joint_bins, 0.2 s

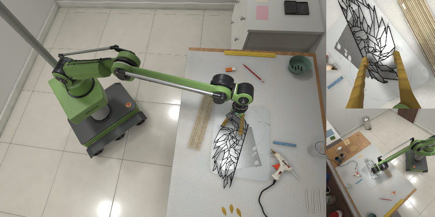R joints 54 67 92 -17 87 -70, 593 -876 54, -23 -21 -95, -31 94 -14, 79. Torso joints 49. Camera 197 -999 1135, 15 38 -91, 80 -59 -11

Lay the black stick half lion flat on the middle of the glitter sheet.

134 133 124 153 130 132 210 128
